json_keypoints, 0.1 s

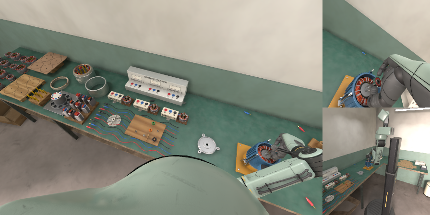R 519 -427 218, 4 -1 -100, 96 -28 4, 23, tips 23 27 129, 22 86 131, 8 52 90, -13 48 80. Base. Head 19 54. Camera 99 24 923, 55 19 -81, 33 -94 0
{"arm": {"points": [513.9, -426.3, 337.7, 498.3, -421.4, 216.8, 539.9, -433.6, 218.7], "thumb": [22.7, 26.5, 128.9], "index": [22.5, 85.6, 130.8], "middle": [7.9, 52.4, 89.6], "ring": [-13.3, 48.0, 79.7]}, "base": [0.0, 0.0, 0.000], "head": [0.336, 0.950]}

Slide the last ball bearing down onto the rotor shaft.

{"arm": {"points": [514.0, -426.5, 346.5, 498.4, -421.6, 225.7, 539.9, -433.8, 227.6], "thumb": [22.7, 26.6, 128.8], "index": [22.5, 85.5, 130.7], "middle": [7.9, 52.5, 89.8], "ring": [-13.3, 48.0, 79.8]}, "base": [0.1, 0.0, -0.001], "head": [0.333, 0.950]}
